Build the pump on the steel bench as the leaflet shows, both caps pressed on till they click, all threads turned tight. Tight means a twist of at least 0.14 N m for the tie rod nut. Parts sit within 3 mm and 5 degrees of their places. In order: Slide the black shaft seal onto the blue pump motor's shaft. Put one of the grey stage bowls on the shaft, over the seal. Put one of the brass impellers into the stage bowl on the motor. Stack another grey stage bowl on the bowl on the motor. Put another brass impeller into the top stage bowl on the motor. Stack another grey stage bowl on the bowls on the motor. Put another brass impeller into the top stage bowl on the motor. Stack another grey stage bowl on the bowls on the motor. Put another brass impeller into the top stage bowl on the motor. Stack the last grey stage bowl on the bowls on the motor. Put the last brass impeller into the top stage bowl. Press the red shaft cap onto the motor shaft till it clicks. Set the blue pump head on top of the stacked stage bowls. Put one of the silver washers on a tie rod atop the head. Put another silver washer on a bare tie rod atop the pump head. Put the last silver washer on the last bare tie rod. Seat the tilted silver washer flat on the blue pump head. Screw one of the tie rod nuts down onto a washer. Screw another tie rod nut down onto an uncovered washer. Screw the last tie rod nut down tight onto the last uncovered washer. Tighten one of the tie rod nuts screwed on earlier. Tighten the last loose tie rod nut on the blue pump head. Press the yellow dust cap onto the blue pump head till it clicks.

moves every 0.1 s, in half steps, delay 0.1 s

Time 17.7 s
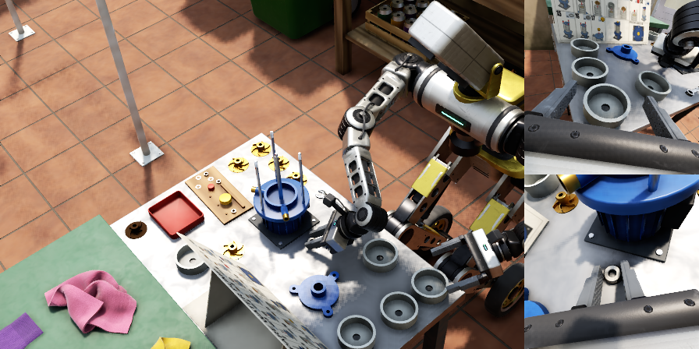C546 R500858533430567527536500593027e537812589 L576843492406532485485500599100e699821509

R500500500500500500495
hold
R500500500500500500504
hold
R500498500
R500484500
R500464500
R500436498500498500500
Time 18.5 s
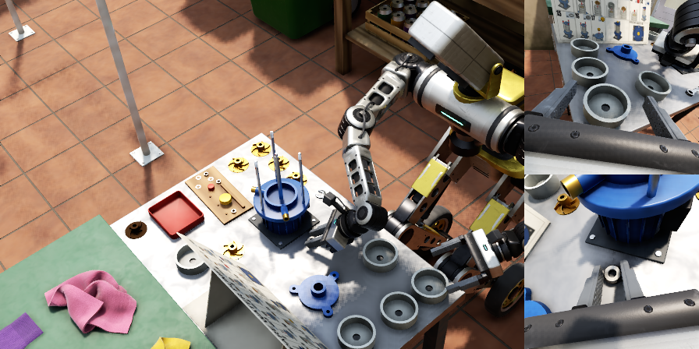C546 R500855532430567527536500593027e537811589 L576843492406532485485500599100e699821509

R504414496500494500500
R515404487500482500500
R525402477500470500500
R534404470500458500500
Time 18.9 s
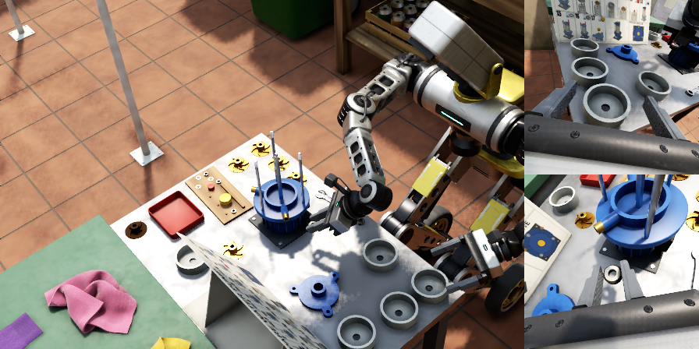C546 R503837530428567520527500596027e537802591 L576843492406532485485500599100e699821509

R538408468500450500500
R531404476500450500500
R519398489500454500500
R504396504500462500500
